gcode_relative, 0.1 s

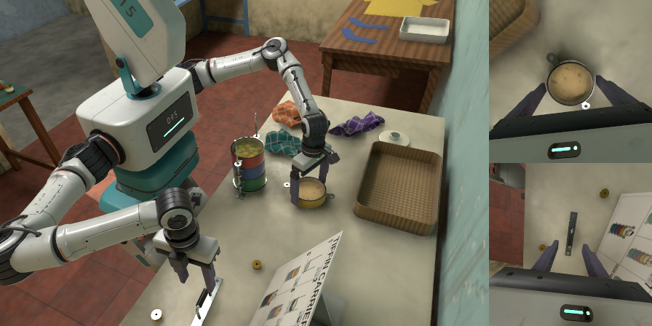R 413 -327 129, 0 0 -100, 100 10 0, 60. L 529 143 33, 0 0 -100, -37 -93 0, 128. Base. Camera 737 -621 855, -38 65 -66, 89 45 -6

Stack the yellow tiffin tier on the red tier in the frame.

T2 G91 G1 X0.0 Y0.0 Z-2.9
